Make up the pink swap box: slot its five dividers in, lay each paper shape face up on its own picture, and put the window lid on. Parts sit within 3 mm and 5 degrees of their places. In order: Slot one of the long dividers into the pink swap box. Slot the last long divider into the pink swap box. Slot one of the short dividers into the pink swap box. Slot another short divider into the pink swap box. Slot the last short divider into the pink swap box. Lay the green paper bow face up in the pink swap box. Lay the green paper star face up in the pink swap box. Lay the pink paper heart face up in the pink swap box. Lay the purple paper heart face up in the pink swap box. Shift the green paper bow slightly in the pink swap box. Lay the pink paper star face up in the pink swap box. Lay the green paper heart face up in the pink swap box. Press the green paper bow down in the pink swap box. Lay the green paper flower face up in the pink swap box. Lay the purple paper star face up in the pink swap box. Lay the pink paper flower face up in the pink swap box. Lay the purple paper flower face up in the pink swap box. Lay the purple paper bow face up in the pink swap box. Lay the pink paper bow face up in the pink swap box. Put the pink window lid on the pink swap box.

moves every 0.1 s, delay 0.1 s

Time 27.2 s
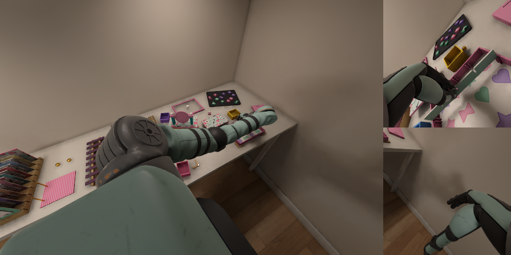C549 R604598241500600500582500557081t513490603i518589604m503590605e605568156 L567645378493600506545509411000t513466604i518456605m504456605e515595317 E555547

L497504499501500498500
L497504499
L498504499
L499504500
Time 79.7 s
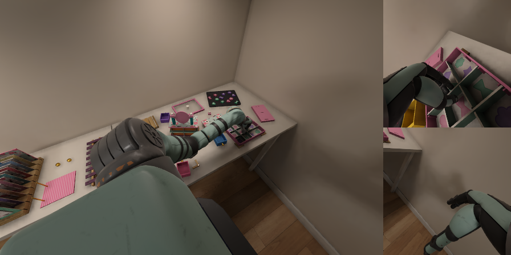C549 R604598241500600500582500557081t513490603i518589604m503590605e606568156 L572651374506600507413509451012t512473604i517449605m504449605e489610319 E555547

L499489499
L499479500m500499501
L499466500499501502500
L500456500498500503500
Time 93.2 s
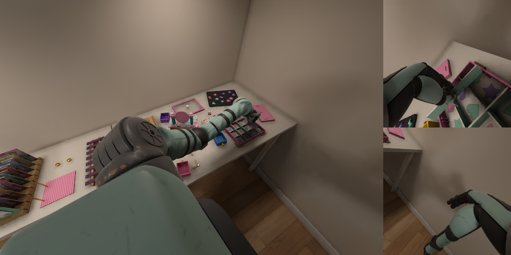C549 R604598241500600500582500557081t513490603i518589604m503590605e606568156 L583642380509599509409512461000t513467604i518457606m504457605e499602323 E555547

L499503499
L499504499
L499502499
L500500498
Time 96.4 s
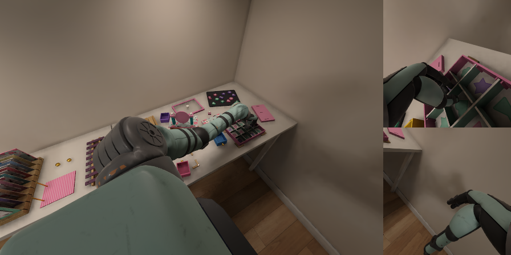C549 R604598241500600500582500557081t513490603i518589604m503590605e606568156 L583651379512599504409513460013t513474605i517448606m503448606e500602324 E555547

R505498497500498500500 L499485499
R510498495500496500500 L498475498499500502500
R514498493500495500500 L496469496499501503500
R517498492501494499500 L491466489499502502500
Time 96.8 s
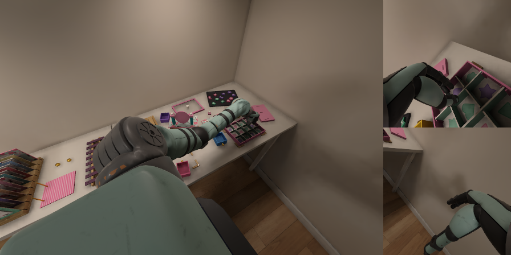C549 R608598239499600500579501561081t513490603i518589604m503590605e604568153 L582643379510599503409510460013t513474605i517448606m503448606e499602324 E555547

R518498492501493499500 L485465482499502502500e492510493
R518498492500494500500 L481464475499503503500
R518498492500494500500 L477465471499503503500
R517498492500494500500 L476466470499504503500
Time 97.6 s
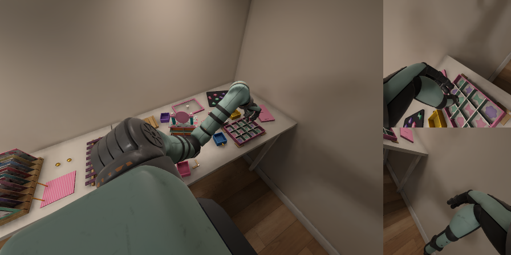C549 R624597233500600500566500575081t513490603i518589604m503590605e599565143 L565613357502600501405502468013t513474605i517448606m503448606e491610319 E555547

R505498498 L476485470499504502500
R501499499 L476493470499504501500e490510488
L476498470499504501500e487511486
L477499472499504501500e485510488
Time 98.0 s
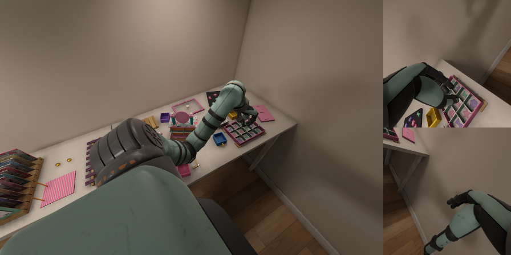C549 R627597232500600500564500577081t513490603i518589604m503590605e599565142 L554608344501600501404501474013t513474605i517448606m503448606e487614315 E555547

L480499475499503500500
L486500482499502500500
R499498500 L491500489
L496499495
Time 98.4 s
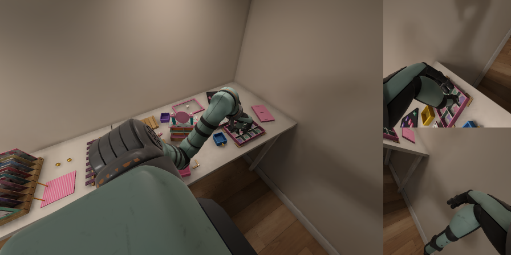C549 R627598232500600500564500577081t513490603i518589604m503590605e599565142 L547608335501600501403501477013t513474605i517448606m503448606e480617310 E555547

hold
L499499500500501500500
hold
hold
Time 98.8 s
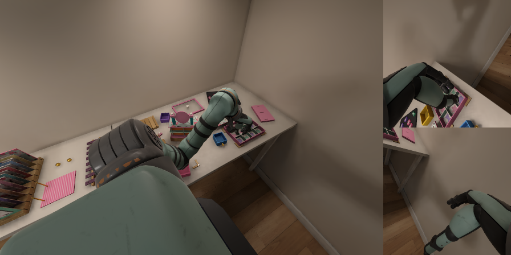C549 R627598232500600500564500577081t513490603i518589604m503590605e599565142 L547608334500600500402500478013t513474605i517448606m503448606e479618310 E555547

hold
hold
R498498500
R498497500
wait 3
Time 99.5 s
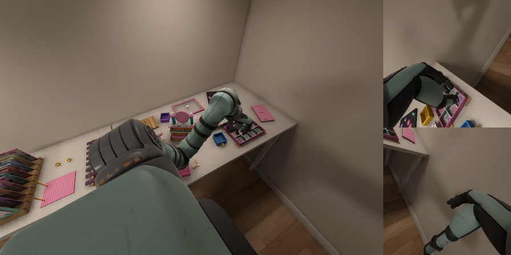C549 R627597232500600500564500577081t513490603i518589604m503590605e599565142 L547608334500600500402500478013t513474605i517448606m503448606e479618310 E555547

B500499502
B501498506
B502497511
B503495516
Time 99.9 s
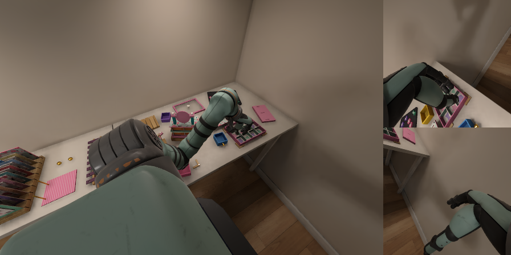C549 R627597232500600500564500577081t513490603i518589604m503590605e599565142 L547608334500600500402500478013t513474605i517448606m503448606e480618310 E555547

B504493521
B505492527
B505491532
B506489536
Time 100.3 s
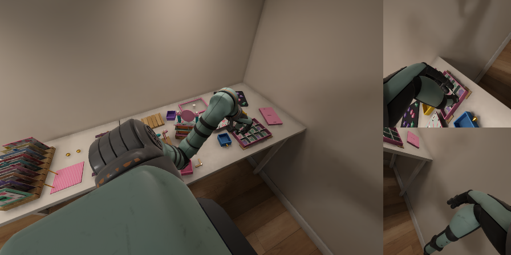C549 R627597232500600500564500577081t513490603i518589604m503590605e599565142 L547608334500600500402500478013t513474605i517448606m503448606e479618310 E555547

B507487541
R499499499 B508486545
B509485550
B510483554
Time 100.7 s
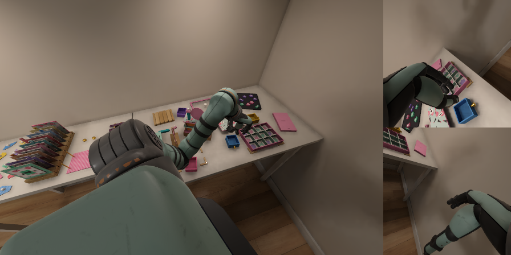C549 R627597232500600500564500577081t513490603i518589604m503590605e599565142 L547608335500600500402500478013t513474605i517448606m503448606e480618310 E555547

B511482558
B511482562
B512481565
B513479568
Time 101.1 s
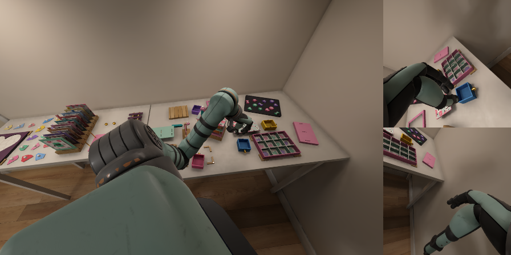C549 R627597232500600500564500577081t513490603i518589604m503590605e596565140 L547608335500600500402500478013t513474605i517448606m503448606e480618311 E555547

B513478572
B514478574
B515477576
B515476578
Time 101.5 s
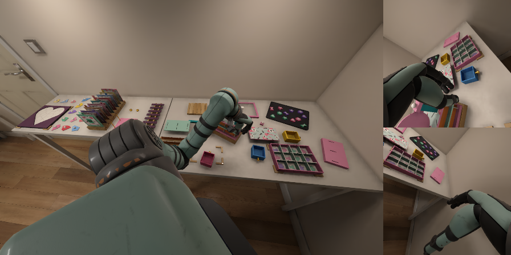C549 R627597232500600500564500577081t513490603i518589604m503590605e595565140 L547608335500600500402500478013t513474605i517448606m503448606e481618312 E555547

B515476580
B515476582
B515476583
B516475583
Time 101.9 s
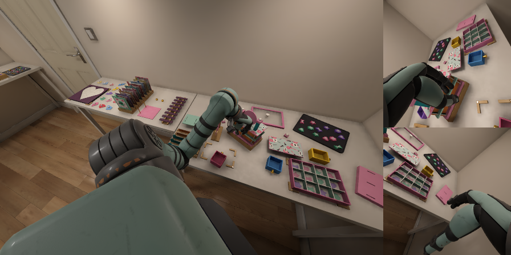C549 R627597232500600500564500577081t513490603i518589604m503590605e595565139 L547608335500600500402500478013t513474605i517448606m503448606e481618312 E555547

L499499500 B516474584
B516475584
B516475584
B516475583
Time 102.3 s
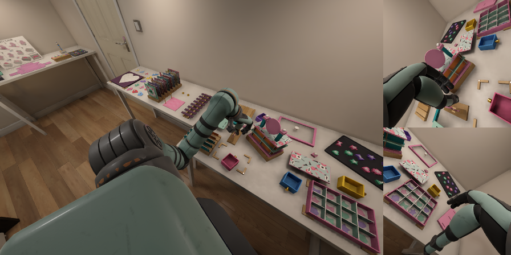C549 R627597232500600500564500577081t513490603i518589604m503590605e599565142 L547608334500600500402500478013t513474605i517448606m503448606e479618311 E555547

B516475583
B515476581
B515477579
B515477578
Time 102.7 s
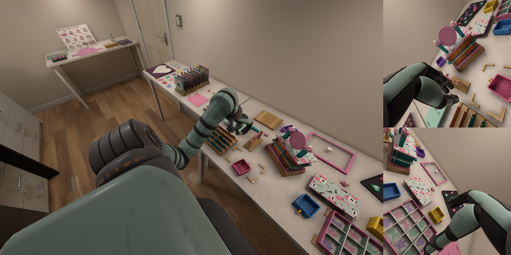C549 R627597232500600500564500577081t513490603i518589604m503590605e595565140 L547608334500600500402500478013t513474605i517448606m503448606e480618312 E555547

B514477577
B513478573
B513479571
B513479568
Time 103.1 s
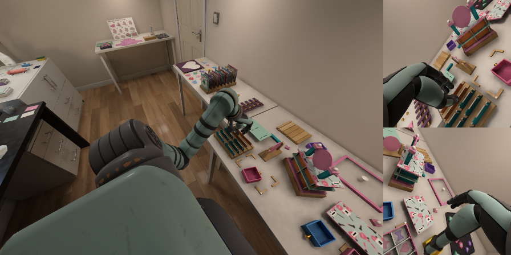C549 R627597232500600500564500577081t513490603i518589604m503590605e599565142 L547608334500600500402500478013t513474605i517448606m503448606e479618310 E555547

B512480565
B511482561
B511483557
B510484553
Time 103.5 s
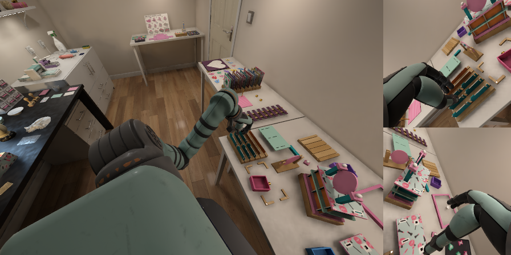C549 R627597232500600500564500577081t513490603i518589604m503590605e599565142 L547608334500600500402500478013t513474605i517448606m503448606e479618310 E555547

B509485549
B508486545
B507487541
B506489536
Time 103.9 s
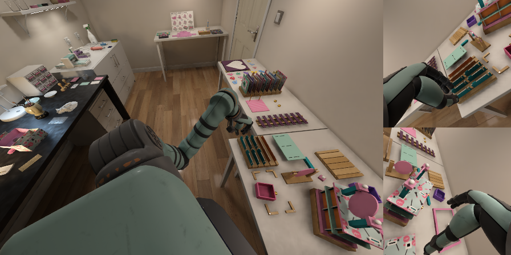C549 R627597232500600500564500577081t513490603i518589604m503590605e597565140 L547608334500600500402500478013t513474605i517448606m503448606e480618311 E555547

B505491530
B504492525
B504494521
B503495516
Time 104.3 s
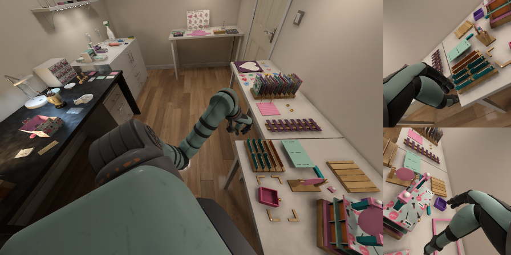C549 R626597232500600500564500577081t513490603i518589604m503590605e599565142 L547608334500600500402500478013t513474605i517448606m503448606e479618310 E555547

B502497510
B501498505
hold
hold
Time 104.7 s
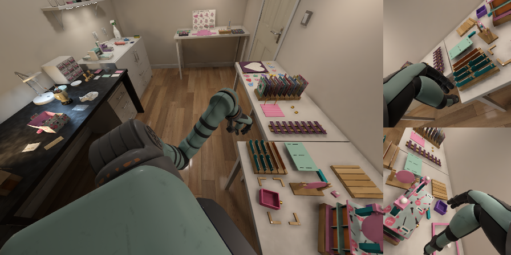C549 R626597232500600500564500577081t513490603i518589604m503590605e599565142 L547608334500600500402500478013t513474605i517448606m503448606e479618310 E555547

hold
hold
hold
E494500
E477500
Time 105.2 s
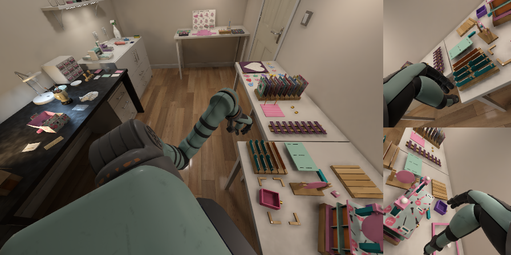C549 R627597232500600500564500577081t513490603i518589604m503590605e599565142 L547608334500600500403500478013t513474605i517448606m503448606e479618310 E555547

E452500
E424499
E397499
E373499
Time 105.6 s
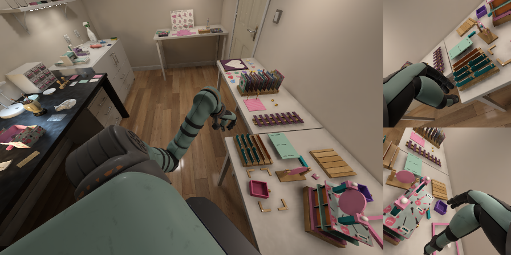C550 R624597254500600500550500586081t513490603i518589604m503590605e612565160 L528608341500600500408500461013t513474605i517448606m503448606e465617306 E545547

E354499
E341499
E333499
E331499
